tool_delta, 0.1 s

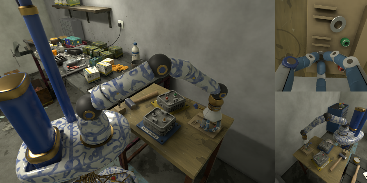R 360 682 607, 1 100 0, 95 -1 31, 11, tips 0 -13 147, 12 6 147, -12 7 147. Base. Camera 708, -3 56 82, 100 5 0

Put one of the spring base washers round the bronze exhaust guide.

R499500498500500500489t500505498i492495496m509495496 B500500500
